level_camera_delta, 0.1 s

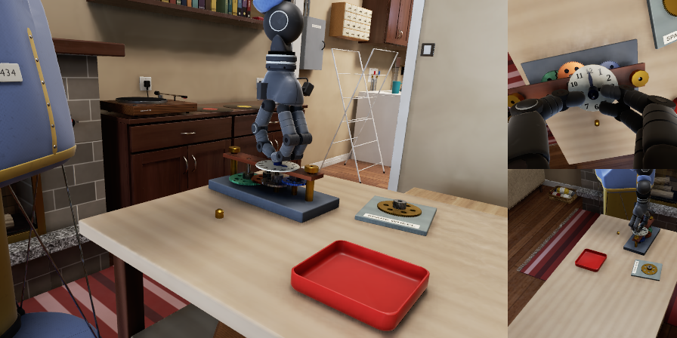R 53 180 773, 0 100 0, 52 0 -85, 22, tips 0 -23 159, 15 21 160, -15 22 160. Camera 278, 1 26 97, 100 -4 0

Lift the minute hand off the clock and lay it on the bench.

R500500500500500500498t500502500i500498500m500498500
